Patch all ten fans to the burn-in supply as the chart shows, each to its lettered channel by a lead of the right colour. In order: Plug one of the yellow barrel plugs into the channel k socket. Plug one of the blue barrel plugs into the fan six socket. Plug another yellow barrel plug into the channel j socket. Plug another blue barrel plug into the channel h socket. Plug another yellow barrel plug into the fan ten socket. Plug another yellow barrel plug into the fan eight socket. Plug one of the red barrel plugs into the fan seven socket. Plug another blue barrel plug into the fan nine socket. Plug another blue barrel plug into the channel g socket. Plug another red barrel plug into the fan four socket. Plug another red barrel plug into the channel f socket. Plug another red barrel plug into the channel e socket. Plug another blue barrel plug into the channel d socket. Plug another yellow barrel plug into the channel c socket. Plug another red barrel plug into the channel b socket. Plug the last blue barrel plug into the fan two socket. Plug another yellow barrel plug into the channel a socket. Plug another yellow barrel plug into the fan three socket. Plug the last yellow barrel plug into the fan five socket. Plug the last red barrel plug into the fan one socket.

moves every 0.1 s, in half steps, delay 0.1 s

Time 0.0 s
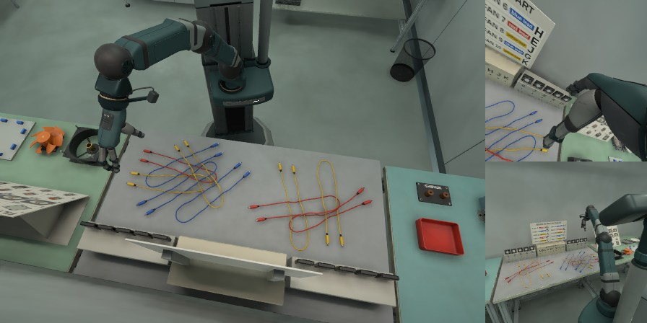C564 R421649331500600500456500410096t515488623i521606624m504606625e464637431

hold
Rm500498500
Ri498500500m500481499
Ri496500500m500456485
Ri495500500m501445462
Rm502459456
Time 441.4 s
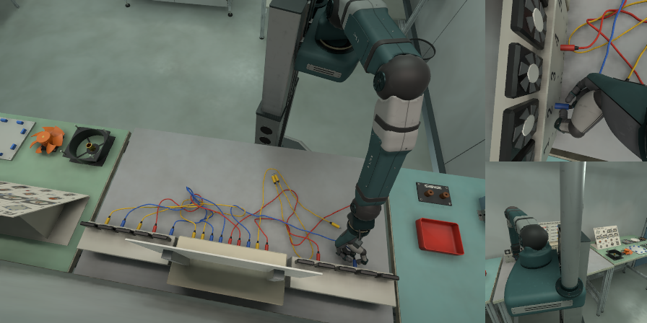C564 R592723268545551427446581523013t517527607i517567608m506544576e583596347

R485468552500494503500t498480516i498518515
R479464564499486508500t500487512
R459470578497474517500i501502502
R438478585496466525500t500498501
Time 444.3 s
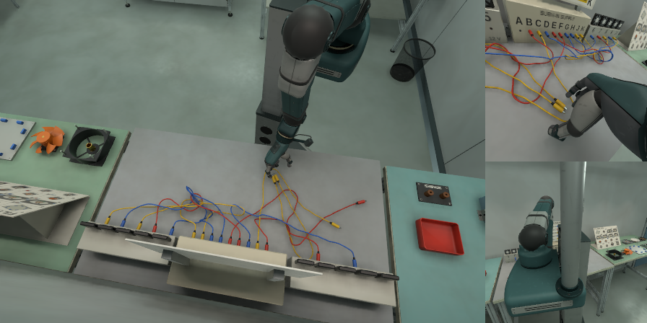C564 R535723349529593478413516452047t515504623i515590624m506543575e534585362

R531518471489502495500
R531520468489502495500
R523522474492502496500
R514522485495502496500
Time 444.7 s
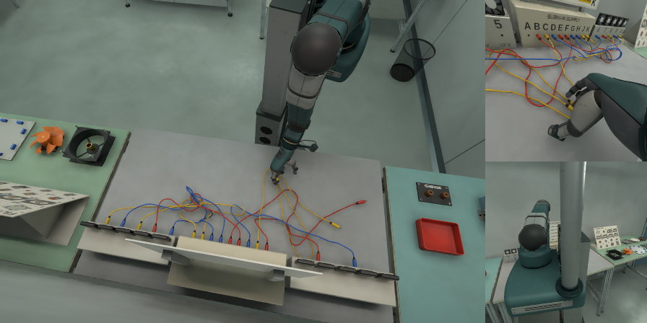C564 R541728343532590471413516452047t515504623i515590624m506543575e539591357

R505518494497500500500
R498516501
R492508506501500502500
R488502511504500502500
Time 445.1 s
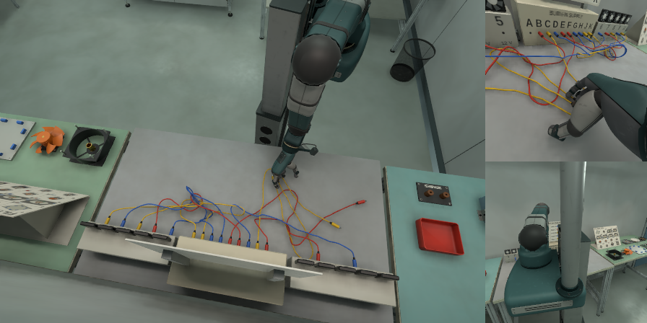C564 R541731343532590470413515452047t515504623i515590624m506543575e538595356

R486500515507498503500
R484500516507498503500
R486500515504500502500i499500500
R487500516504500502500
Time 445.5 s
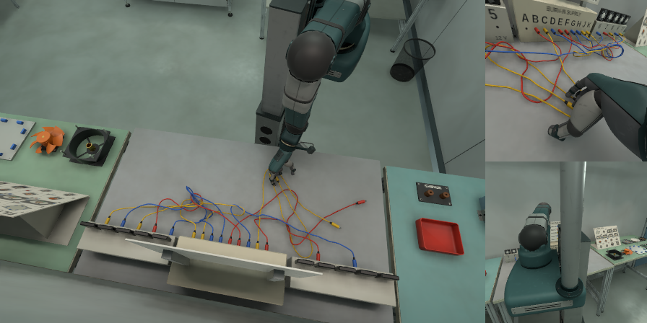C564 R539731345531591474414515452047t515504623i516590624m506543575e536594357

R488500518504500502500
R488500518506500501500
R490492514504500502500
R494484512t501502498i500496495
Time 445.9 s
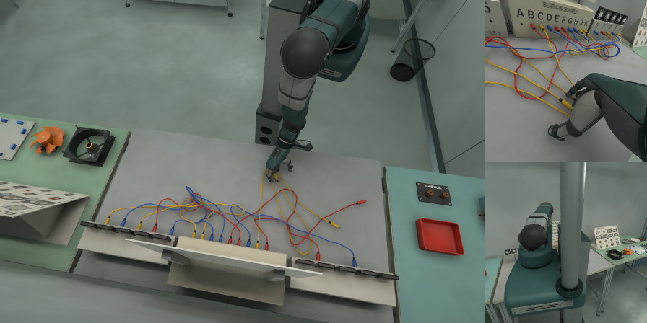C564 R536730349529593477413515453047t515504623i515590624m506543575e533593359

R498480511498500504500t501508492i501488483
R498480511495500506500t500511484i501489484
R496492512488500511500t500511486i501491490
R494506516485500513500t500509491i501491498
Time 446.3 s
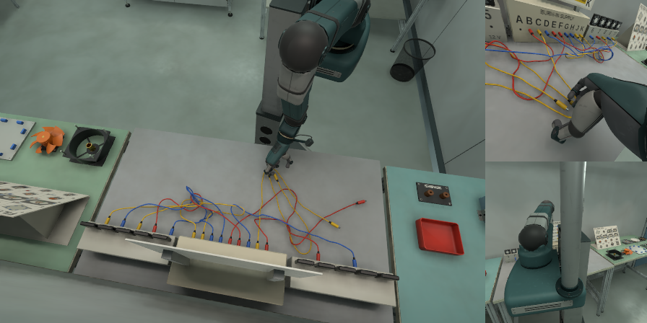C564 R535726352525593472413509452029t516516610i516576608m506543575e531592361

R496512515486502512500t501509497i501495500
R497508510490502507500t501505499i501495500
R498504504495500503500i501496499
hold
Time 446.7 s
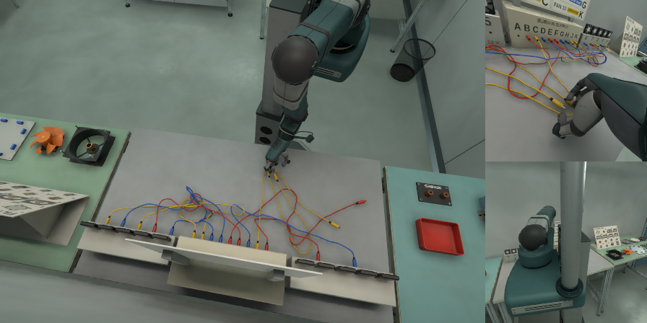C564 R534728354519592466412500452018t517523607i517569608m506543575e529599360

R500500500i500498500
Rt500503500
Rt500500499
Rt500503499i500496499m500500498
Rt500502500i500500499m500500499
Rt500503500i500498499m500500499
Rt501501500i500502500m500500501
hold
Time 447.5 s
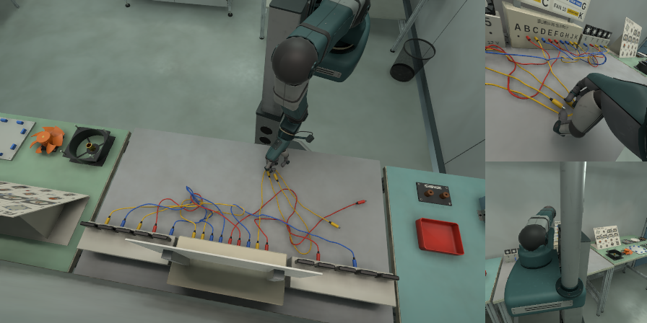C564 R534728354519592466412500452013t517527606i518566607m506543574e529599360

Rt500501500i500501500
R497504490i500497500m500500499
R495510479497500500500t500502500i500498500m500501500
R494518470496500498500m500500499
R492524464496500498500t500499500m500500501
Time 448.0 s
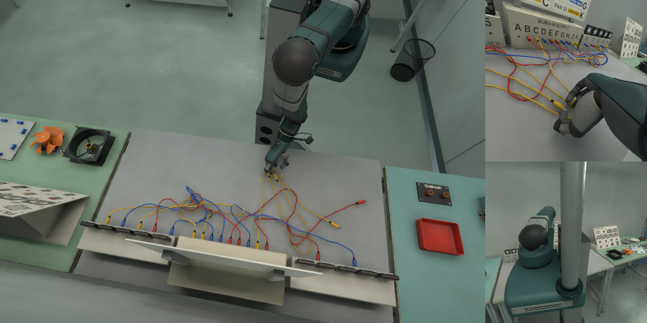C564 R534729351519592465412500452011t517528606i518565607m506543574e529600360

R493526473t500501500i500498500m500500499
R496524488t500504499i500496499m500500497
R499520496t501505498i501495498
R499514498t500499500i500501500m500500502
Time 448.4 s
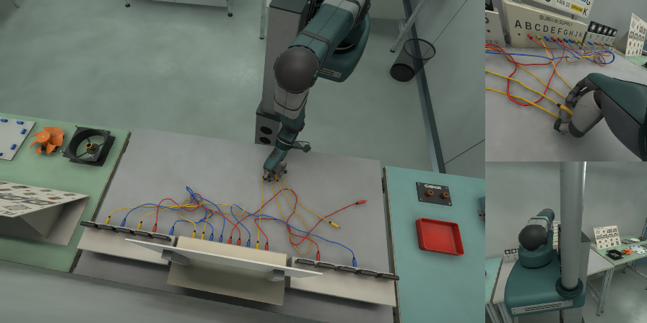C564 R532735346520591463412500452007t517531606i518563607m506543572e531605358

Rm500500502
Rm500500502
Rt500503501i500497501m500500501
hold
